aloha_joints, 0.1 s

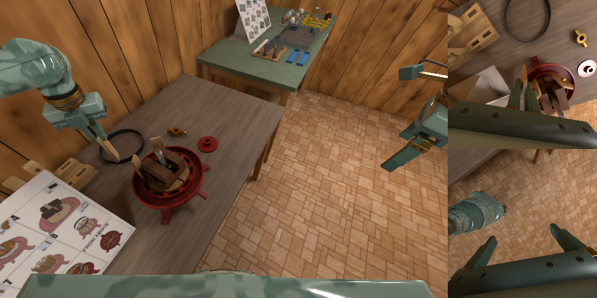R joints 103 80 -88 122 -124 119 138, 365 -371 323, 1 1 -100, 70 -71 0, 110. L joints 90 65 -88 104 121 -107 -82, 454 355 248, 0 1 -100, 42 -91 -1, 9. Torso joints 381. Base. Camera 126 1 629, 60 1 -80, 1 -100 0
[1.574, 1.129, -1.540, 1.812, 2.105, -1.867, -1.435, 0.08, 1.795, 1.399, -1.542, 2.136, -2.170, 2.076, 2.400, 1.00, 0.381, 0.000, 0.000, 0.000]

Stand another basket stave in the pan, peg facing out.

[1.559, 1.041, -1.493, 1.809, 2.133, -1.920, -1.723, 0.00, 1.794, 1.400, -1.542, 2.135, -2.169, 2.075, 2.399, 1.00, 0.381, 0.000, 0.000, 0.000]
